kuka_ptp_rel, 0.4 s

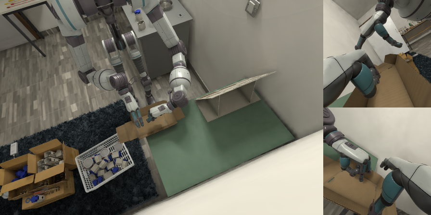R joints 20 15 -28 127 -12 -76 32, 587 -63 869, 25 1 -97, 97 1 25, 119, tips 21 -36 138, 30 151 139, 6 151 140. L joints 36 23 -25 90 92 -65 -71, 627 3 809, 6 -54 -84, -10 84 -54, 0, tips 30 -54 100, 25 -62 154, 8 -54 93. Torso joints 515. Base. Camera 1081 1 1820, -45 9 -89, 36 93 -9

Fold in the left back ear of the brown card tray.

R: PTP_REL {A1 -4.78, A2 0.89, A3 -1.24, A4 1.19, A5 -6.85, A6 7.82, A7 3.03}
R: SET_thumb({thumb_x -0.1, thumb_y 5.7, thumb_z 3.9})
R: SET_index({index_x -0.1, index_y -6.3, index_z 4.6})
R: SET_middle({middle_x 0.1, middle_y -5.9, middle_z 3.6})
L: PTP_REL {A1 3.01, A2 -1.62, A3 1.10, A4 -0.47, A5 -6.61, A6 6.96, A7 9.42}
L: SET_index({index_x 0.4, index_y 4.6, index_z -1.3})
